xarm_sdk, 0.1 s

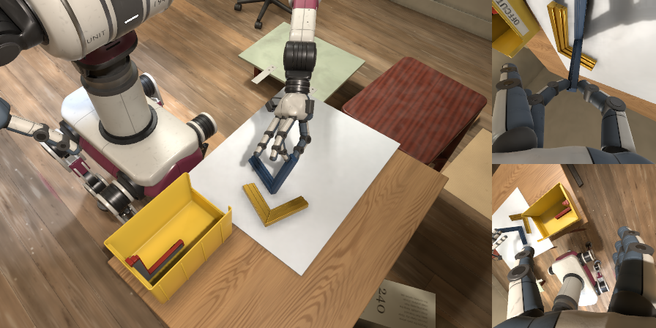R 401 -343 1010, 31 10 -95, -41 -88 -23, 126, tips 0 -75 145, 23 74 147, 0 74 147, -23 74 147. L 615 108 777, 43 -62 -65, 36 79 -51, 11, tips 0 14 145, 23 -89 140, 0 -14 147, -23 -79 145. Camera 881 -363 1485, -38 43 -82, 76 66 0
right.set_servo_cartesian([400.6, -343.5, 1010.1, -166.4, -13.5, -28.0])
right.set_gripper_position(850)
right.move_thumb(0.0, -75.3, 145.1)
right.move_index(23.0, 73.6, 146.7)
right.move_middle(0.0, 73.6, 146.7)
right.move_ring(-23.0, 73.6, 146.7)
left.set_servo_cartesian([615.2, 108.5, 777.3, -142.3, 34.2, 179.1])
left.set_gripper_position(73)
left.move_thumb(0.0, 14.4, 144.6)
left.move_index(23.0, -88.7, 140.3)
left.move_middle(0.0, -14.1, 146.8)
left.move_ring(-23.0, -79.0, 144.6)

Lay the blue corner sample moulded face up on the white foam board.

right.set_servo_cartesian([400.6, -343.4, 1010.1, -166.4, -13.5, -28.0])
left.set_servo_cartesian([615.5, 114.0, 773.3, -141.9, 33.8, 179.4])
left.set_gripper_position(105)
left.move_thumb(0.0, 16.7, 144.4)
left.move_index(23.0, -89.1, 140.2)
left.move_middle(0.0, -17.1, 145.8)
left.move_ring(-23.0, -78.6, 144.8)
